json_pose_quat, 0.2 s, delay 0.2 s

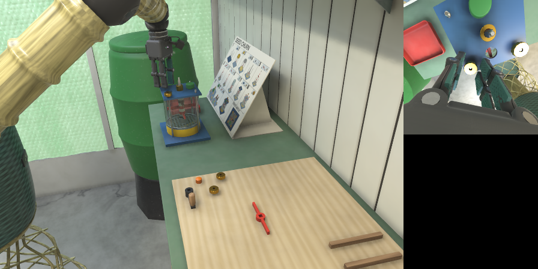R 659 183 194, 0 0 -100, -70 -71 0, 32. Base. Camera 445 -900 555, 26 84 -47, 94 -33 -6
{"arm": {"position": [0.659, 0.183, 0.194], "rotation": [0.000, -0.926, 0.379, 0.001], "gripper": 0.032}, "base": [0.000, 0.000, 0.000]}

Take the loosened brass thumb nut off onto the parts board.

{"arm": {"position": [0.659, 0.183, 0.195], "rotation": [0.005, -0.844, 0.536, 0.000], "gripper": 0.015}}
